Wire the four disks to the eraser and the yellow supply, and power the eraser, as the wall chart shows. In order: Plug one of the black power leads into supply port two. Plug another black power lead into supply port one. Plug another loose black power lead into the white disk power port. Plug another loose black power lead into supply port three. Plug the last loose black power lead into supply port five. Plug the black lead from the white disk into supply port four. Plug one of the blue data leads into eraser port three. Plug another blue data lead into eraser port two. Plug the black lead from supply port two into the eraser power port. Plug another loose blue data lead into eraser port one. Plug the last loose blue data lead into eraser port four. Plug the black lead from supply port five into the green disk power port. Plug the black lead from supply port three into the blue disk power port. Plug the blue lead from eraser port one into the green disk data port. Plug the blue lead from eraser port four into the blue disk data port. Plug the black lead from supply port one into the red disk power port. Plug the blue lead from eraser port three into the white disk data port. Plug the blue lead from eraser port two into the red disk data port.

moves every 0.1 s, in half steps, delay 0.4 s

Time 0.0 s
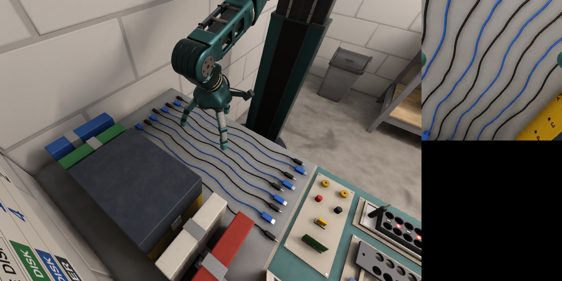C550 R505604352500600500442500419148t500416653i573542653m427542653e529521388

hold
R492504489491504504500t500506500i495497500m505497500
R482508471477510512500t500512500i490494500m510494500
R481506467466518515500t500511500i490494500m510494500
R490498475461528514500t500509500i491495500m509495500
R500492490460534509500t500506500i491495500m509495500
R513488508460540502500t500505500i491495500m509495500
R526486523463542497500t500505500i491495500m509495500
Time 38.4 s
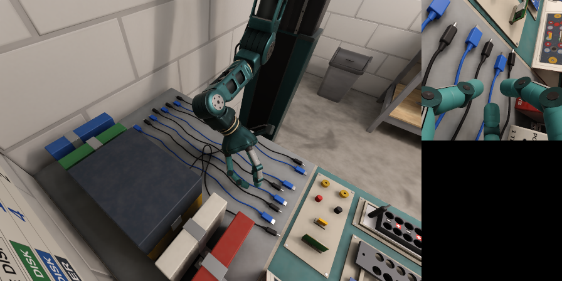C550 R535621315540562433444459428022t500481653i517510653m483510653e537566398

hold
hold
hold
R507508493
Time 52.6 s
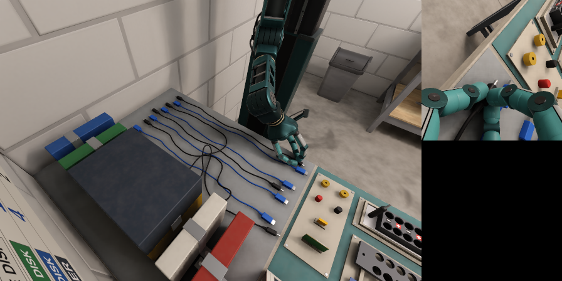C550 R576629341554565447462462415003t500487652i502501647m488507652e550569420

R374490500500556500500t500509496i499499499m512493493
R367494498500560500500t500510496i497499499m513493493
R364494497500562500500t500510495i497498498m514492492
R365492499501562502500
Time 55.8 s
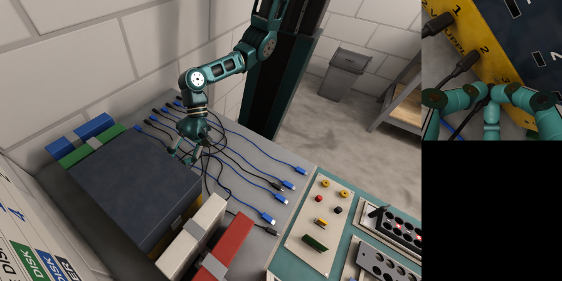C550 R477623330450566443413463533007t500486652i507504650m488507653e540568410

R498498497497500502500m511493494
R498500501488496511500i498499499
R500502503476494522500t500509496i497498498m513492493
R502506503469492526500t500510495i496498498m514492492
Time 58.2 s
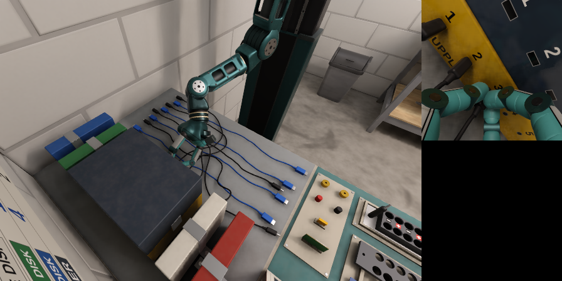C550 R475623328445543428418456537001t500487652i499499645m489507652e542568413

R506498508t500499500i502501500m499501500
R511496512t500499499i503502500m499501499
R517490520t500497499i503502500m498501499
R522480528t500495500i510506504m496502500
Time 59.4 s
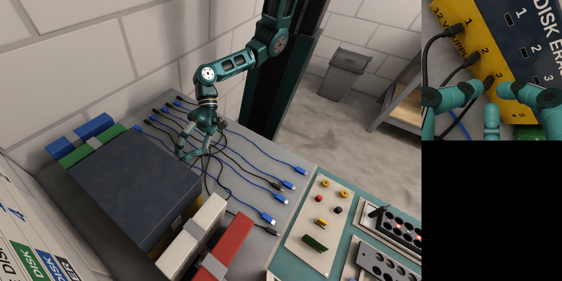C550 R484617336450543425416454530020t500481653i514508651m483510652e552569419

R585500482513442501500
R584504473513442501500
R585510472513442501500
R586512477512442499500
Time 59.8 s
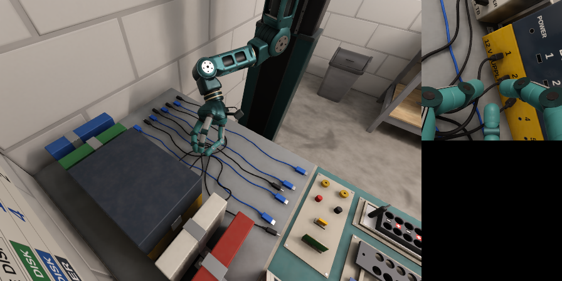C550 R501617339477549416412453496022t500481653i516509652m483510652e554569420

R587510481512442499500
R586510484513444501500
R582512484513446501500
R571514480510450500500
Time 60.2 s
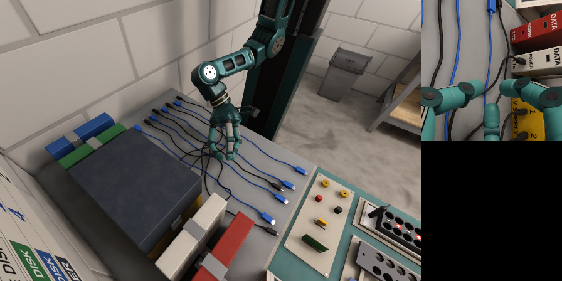C550 R519618334511556418422454457022t500481653i516509652m483510652e549569418

R556516476509456499500
R537516476507468500500
R521514481506480501500
R509508491
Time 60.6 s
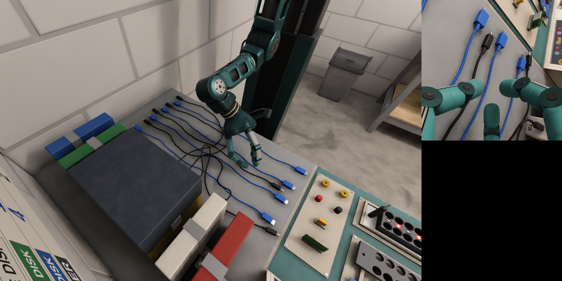C550 R538621331541563434445459427022t500481653i516509652m483510652e544568410

R502502499500496500500
hold
hold
R508504490
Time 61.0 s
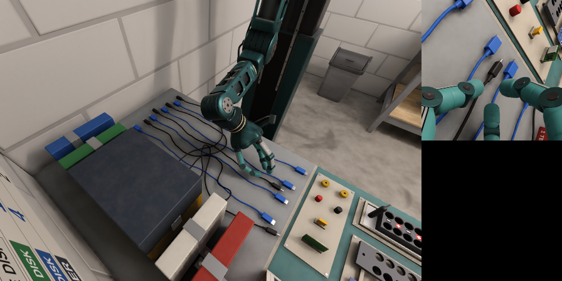C550 R545624327553566446462462416022t500481653i516509652m483510652e540566400

R518510480
R527514472
R530518469
R528518471
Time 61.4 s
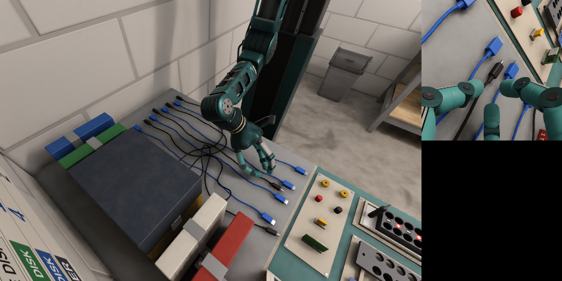C550 R545624327553565447462462416022t500481653i516509652m483510652e539566399

R526516477
R517514486
R508510494
R502506499
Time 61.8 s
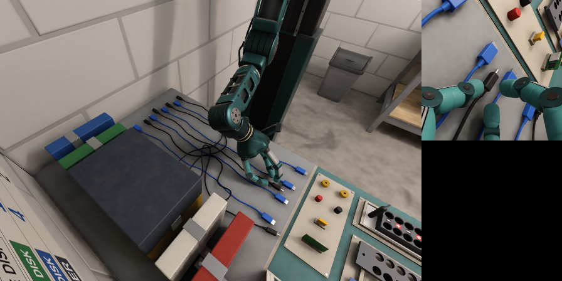C550 R550627321553566447462462416022t500481653i516509652m483510652e539565396

Rt500499500
Rt500498500
Rt500502500i498499500m502499500
Rt500504500i496498500m503498500
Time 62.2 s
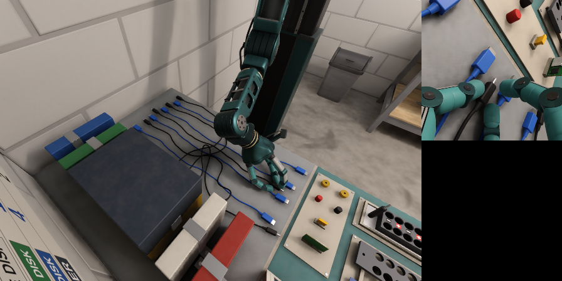C550 R553629319554565446462462416021t500482652i516509652m483510652e539564393

hold
Rt500504500i496498500m504498500
Rm504498500
Rt500499500
Rt500503499i496497498m505497498
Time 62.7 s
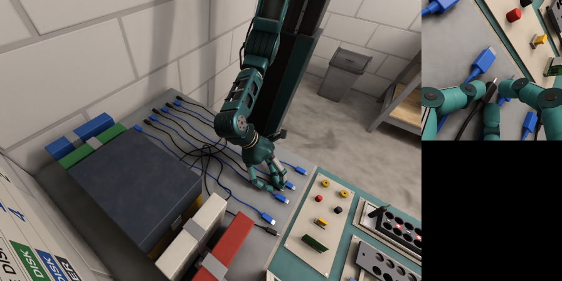C550 R553630319553565446462462416017t500484652i514508652m484509652e539564393

Rt500508497i491495495m509495495
Rt500511495i487493492m513492492
Ri490494494
hold
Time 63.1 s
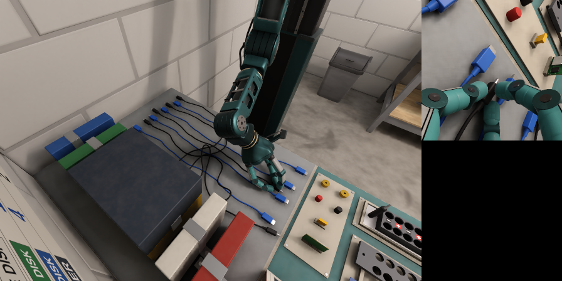C550 R553630319553566446462462416013t500486652i511507652m486508653e539564393

Ri496498498
hold
Rm512493494
R500492500500502500500
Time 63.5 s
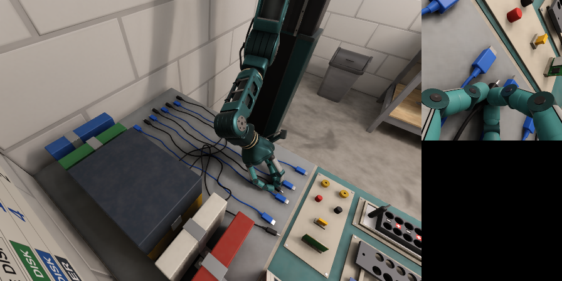C550 R553630319553565446462462416004t500488652i503502647m487508652e539564393

R498482501500506500500
R487470506500514500500t500508496i498499499m511494494
R470464513500526500500t500506497i500500501m509495495
R448464524500538500500
R430468532499550498500m509495496
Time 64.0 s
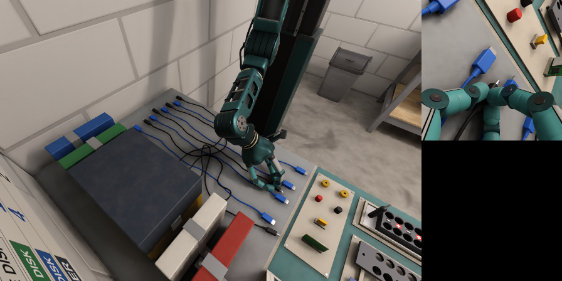C550 R553630319553566446462462416003t500488652i502501647m487508652e540565393

R416476537499556498500t500508496i498499498m510494495
R408482540500560500500t500509496i497498497m511494494
R402486544500560500500i496498497m512493494
R398490549500560500500
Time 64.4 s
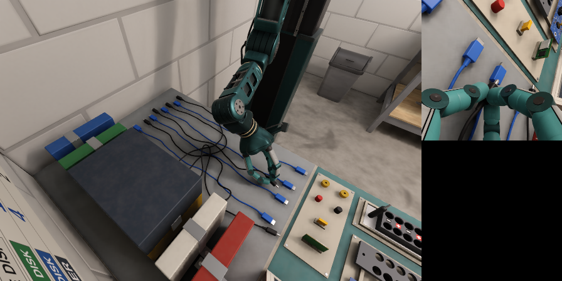C550 R547623321543566438448462423004t500487652i503501648m487507652e542567402

R394494554500560500500t500510495m512493493
R392494558500560500500i498499499
R387494562500558500500t500509496m511494494
R383496562501556502500
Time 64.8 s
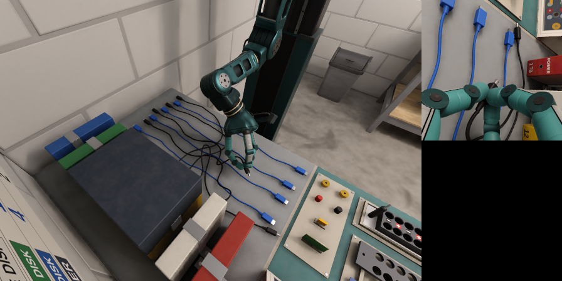C550 R528619329515566426422462451003t500487652i502501647m487507652e547569414

R379502557501552502500t500508496i499499500m510494495
R376508545501546502500m509494495
R376516528501538502500t500507496i501500500m508495495
R382520509501532502500t500507497i501500501m508495496
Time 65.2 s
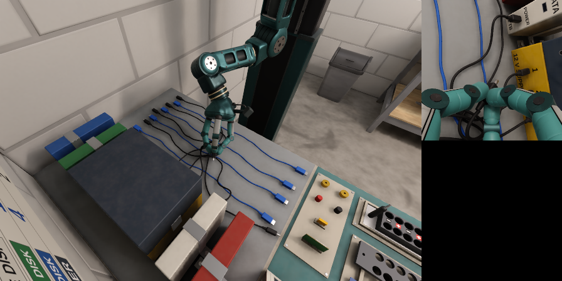C550 R505617341484565426408463487003t500487652i502501647m487507652e551569419

R404524491500524500500t500506497i502501501m507496496
R429522479500516500500t500507496i500499500m509494495
R460514477
R483506483
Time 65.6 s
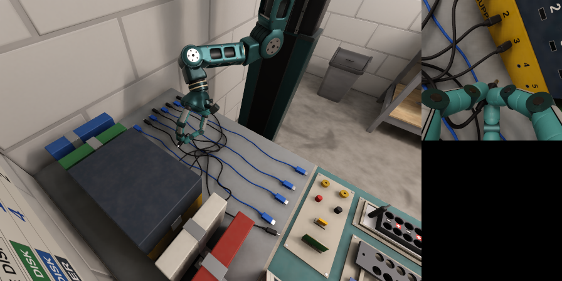C550 R479618351461566435409463517003t500487652i502501648m487507652e546569416

R496502491t500507497
Rm508495496
hold
hold
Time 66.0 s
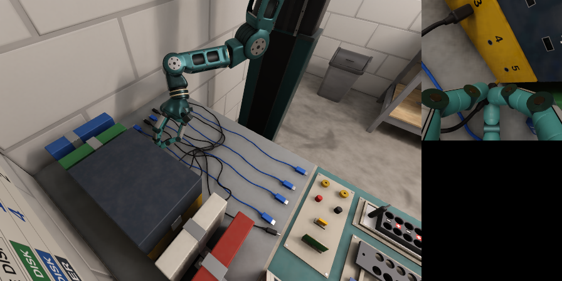C550 R463623348453566441412463528004t500488652i503502648m487508652e535567412

R497500495495502503500
R493500490492504506500t500506497i501500500m508495496
R492500489
R492500489
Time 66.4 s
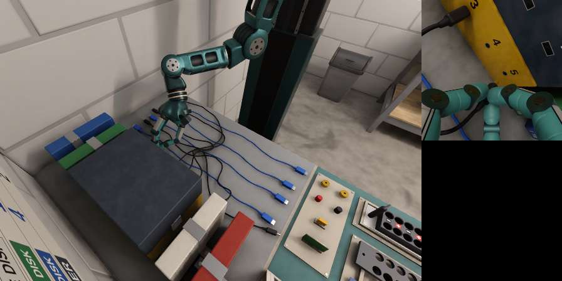C550 R462623347453566441412463528004t500487652i503502648m487508652e534567411

R491500491t500504499i503502502m504497498
R493500493t500504498i502501501m505497497
R495498493
R497498495
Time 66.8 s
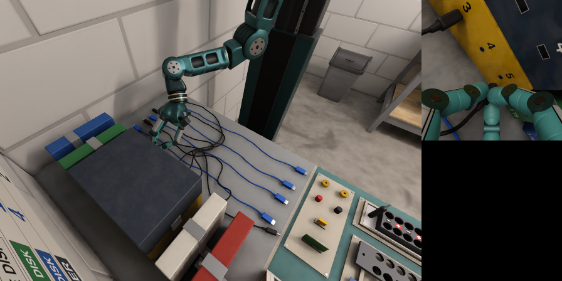C550 R461623345451562439413461531004t500487652i503502648m487508652e534567411

Rt500505498i499499500m507496497
Rt500506497i497499499m508495496
Rt500507497i496498498m510494496
Rt500508496i496497497m511493495
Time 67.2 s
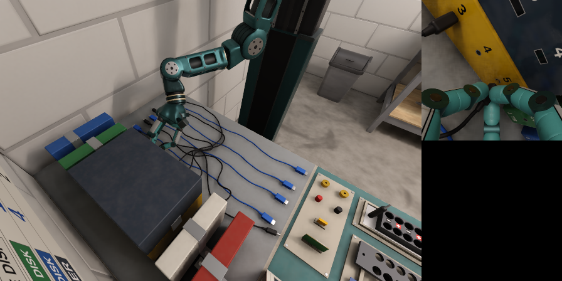C550 R460623344451562439413462531006t500487652i505503649m487508652e532567410

R498500497498500504500t500511495i494496496m514492493
R499502498490498510500
R500504500480496517500t500510495i496498498m513492493
R501506502475496520500i497498498m512493493
R500504500474496518500t500511494i496497497m514491492
